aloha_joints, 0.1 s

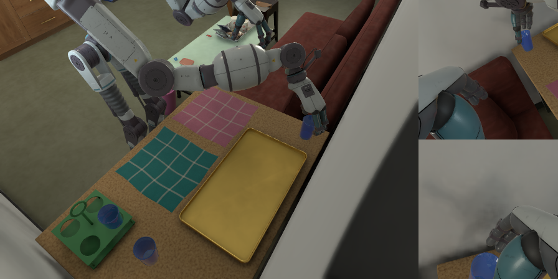R joints 62 2 -40 64 -7 -81 87, 907 -1 96, 20 17 -97, 68 -73 1, 81, tips 22 8 153, 30 111 155, 6 109 155. L joints 23 28 -7 134 20 -97 24, 550 241 196, 0 0 -100, -100 0 0, 119, tips 21 14 152, 30 -130 154, 6 -130 154. Torso joints 524. Base. Camera 898 -771 811, -31 56 -77, 89 46 -2
[0.393, 0.493, -0.130, 2.332, 0.346, -1.689, 0.425, 1.00, 0.021, 0.014, 0.152, 0.030, -0.130, 0.154, 0.006, -0.130, 0.154, 1.076, 0.035, -0.696, 1.123, -0.115, -1.415, 1.510, 0.68, 0.022, 0.008, 0.153, 0.030, 0.111, 0.155, 0.006, 0.109, 0.155, 0.524, 0.000, 0.000, 0.000]

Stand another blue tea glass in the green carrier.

[0.389, 0.492, -0.132, 2.330, 0.344, -1.685, 0.425, 1.00, 0.021, 0.014, 0.152, 0.030, -0.130, 0.154, 0.006, -0.130, 0.154, 1.065, 0.035, -0.714, 1.088, -0.117, -1.373, 1.534, 0.61, 0.022, 0.017, 0.153, 0.030, 0.107, 0.155, 0.006, 0.106, 0.155, 0.526, 0.000, 0.000, 0.000]
